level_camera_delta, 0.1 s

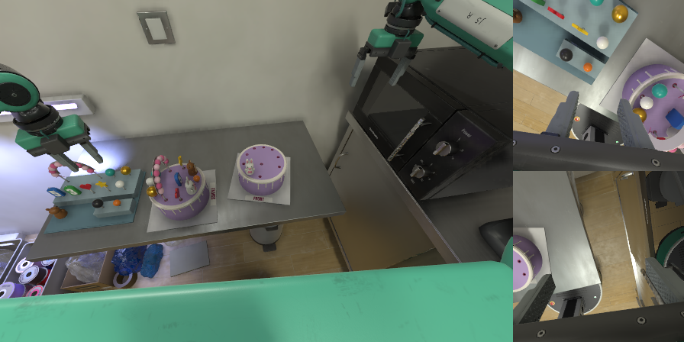R 337 284 547, -1 100 0, 100 1 7, 110. L -450 393 331, 0 100 0, 87 0 50, 47. Base. Camera 633, 0 79 61, 100 0 0

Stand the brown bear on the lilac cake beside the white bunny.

R500500500 L448505490500497501500 B500500500
